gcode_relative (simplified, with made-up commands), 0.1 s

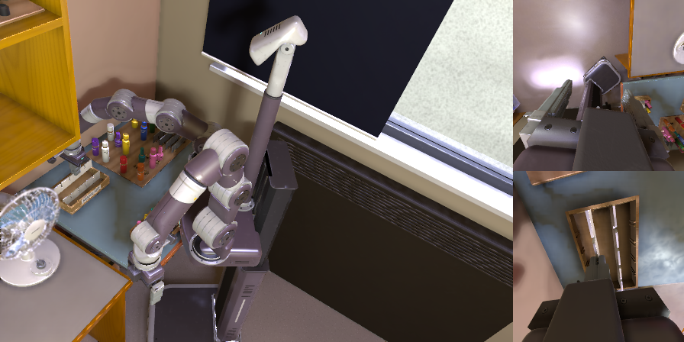R 554 -325 98, -2 -5 -100, -83 56 -1, 3. L 252 332 355, 1 0 -100, 59 -81 0, 94. Base. Camera 246 931 1426, -24 -69 -69, -97 12 21

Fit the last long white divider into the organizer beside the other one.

T1 G91 G1 X0.0 Y0.2 Z-0.8 A0.0 B0.0 C0.0 S0.2
